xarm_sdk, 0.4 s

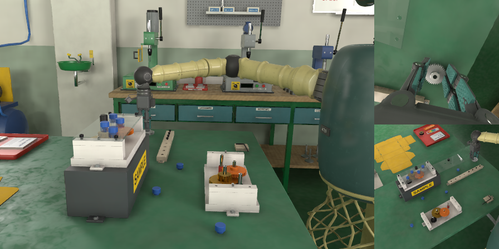R 826 -452 886, 0 -1 -100, -12 -99 1, 40. Base. Camera 761 1029 1271, -9 -97 -25, -100 8 2
arm.set_servo_cartesian([825.8, -451.7, 886.1, 179.6, 0.2, -7.0])
arm.set_gripper_position(307)
base.move(0.0, 0.0, 0.0)

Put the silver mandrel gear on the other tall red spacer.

arm.set_servo_cartesian([824.9, -451.3, 879.7, 179.6, 0.1, -7.0])
arm.set_gripper_position(109)
base.move(-0.1, 0.0, 0.0)
